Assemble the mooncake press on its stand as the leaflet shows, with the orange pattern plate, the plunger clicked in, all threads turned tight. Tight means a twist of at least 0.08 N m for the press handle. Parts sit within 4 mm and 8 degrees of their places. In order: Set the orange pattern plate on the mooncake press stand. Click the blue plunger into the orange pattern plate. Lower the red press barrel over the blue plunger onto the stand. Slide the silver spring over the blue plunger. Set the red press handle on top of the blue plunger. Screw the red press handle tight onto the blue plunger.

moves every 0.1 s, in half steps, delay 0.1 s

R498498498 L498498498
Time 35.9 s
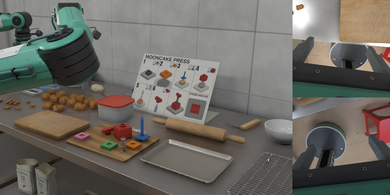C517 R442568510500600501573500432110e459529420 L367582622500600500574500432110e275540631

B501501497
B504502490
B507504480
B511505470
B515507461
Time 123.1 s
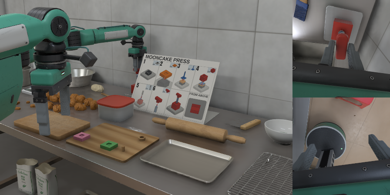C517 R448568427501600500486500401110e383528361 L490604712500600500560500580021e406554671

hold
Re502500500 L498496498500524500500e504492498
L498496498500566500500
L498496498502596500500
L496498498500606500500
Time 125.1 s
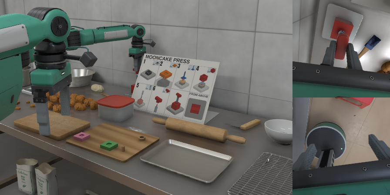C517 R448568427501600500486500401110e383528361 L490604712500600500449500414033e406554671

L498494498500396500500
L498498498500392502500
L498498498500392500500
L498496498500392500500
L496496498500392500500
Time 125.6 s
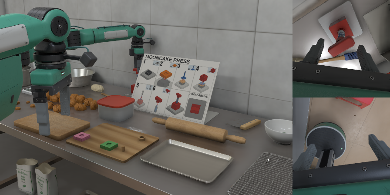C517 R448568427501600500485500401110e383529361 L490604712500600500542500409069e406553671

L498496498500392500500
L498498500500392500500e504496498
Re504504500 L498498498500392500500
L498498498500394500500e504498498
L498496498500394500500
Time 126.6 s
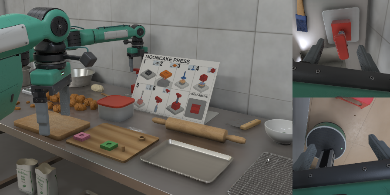C517 R448568427501600500485500401110e383529361 L490604712500600500574500567069e407554671

L496496498502488500500
hold
hold
L498498498500500500460
L500498498500500500460
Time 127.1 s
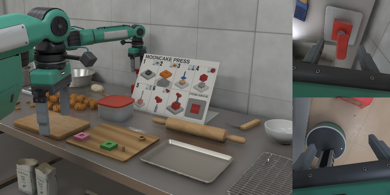C517 R448568427501600500485500401110e383529361 L490604712500600500560500580069e406554671

L498496498500502500460
L498496498500502500467
hold
hold
L498496498500522498500
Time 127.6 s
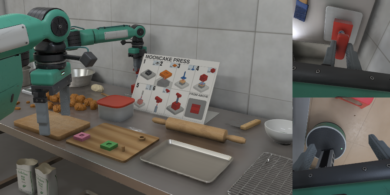C517 R448568427501600500486500401110e383529361 L490604712499600500561500579021e407554671

L498496498500564498500
L496496498500596500500
L498496498500606500500
L498498498500608500500
L498498498500608500500
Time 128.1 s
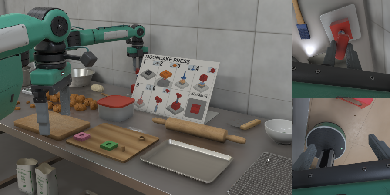C517 R448568427501600500486500401110e383529361 L490604713500600501597500522021e406554671

L498496496498608500500
L498496496498608500500
L498496498500606500500e504496500
L496496498500608500500
L496496498500608500500
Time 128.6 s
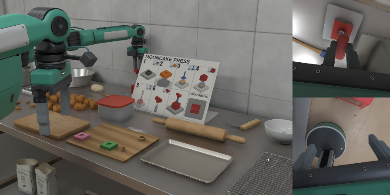C517 R448568427501600500486500401110e383528361 L490604713501600501573500431021e406554671

L496498498500608502500
L496498496500606502500
L498498496500608502500
L496496498498608502500
L496496498498608502500e508496498
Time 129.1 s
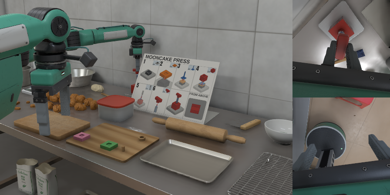C517 R448568427501600500485500401110e383528361 L490604713501600501493501400021e406554671

L496498496500560502540
L496496496500478502540
L498496498500416500540
L498496498500394500520
L498498498500392500500
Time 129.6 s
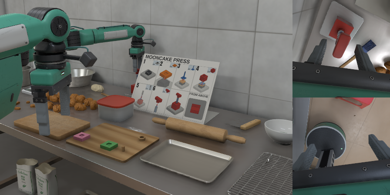C517 R448568427501600500486500401110e383528361 L490604712500600500485500401068e406554671

L498498498500392500500
L498496498500392500500
L498496498500392500500e504496500
L498496498500392500500
L496496500500392500500
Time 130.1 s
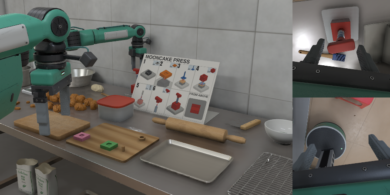C517 R448568427501600500486500401110e383528361 L490604712500600500574501433068e407554671

L496498498500392500500
L498498498500392498500
L498496498500392498500
L498496498500394500500
Re502500502 L498496498500394500500e506496498
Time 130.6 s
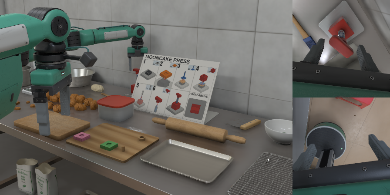C517 R448568427501600500486500401110e383528361 L490604713500600500597500524068e407554671

L498498498500392500500
L498496498500414500500
L496498498500458500500
hold
hold
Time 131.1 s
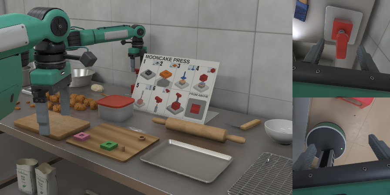C517 R448568427501600500485500401110e383528361 L490604712500600500560500580068e407554671

L498496498500500500460
L498496498500500500460
L500496498500500500460
L498496498500500500460
L498496498500500500473
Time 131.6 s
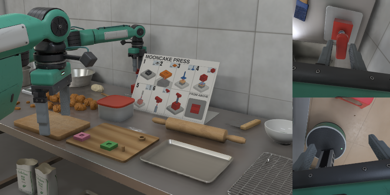C517 R448568427501600500486500401110e383528361 L490604712500600500560500580022e407554671

hold
L498496498502522500500
L498496498502562498500
L496496498500590500500
L496498498500598500500
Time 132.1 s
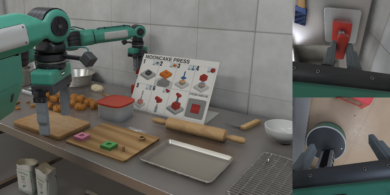C517 R448568427501600500486500401110e383528361 L490604712500600500581500559021e406554671

L498498498500600500500
L498496498500600500500
Re502498502 L498496498500600500500e506494498
L498496498500602500500
L498496498498600500500
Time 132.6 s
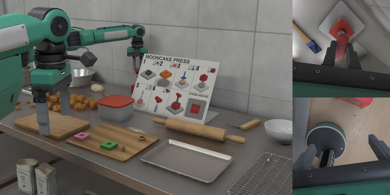C517 R448568427501600500485500401110e383528361 L490604713500600501596500473021e406554671

L498498496498600500500
L498498496500600500500
L496496498500602500500
L496496498500600500500
L496498498500600502500
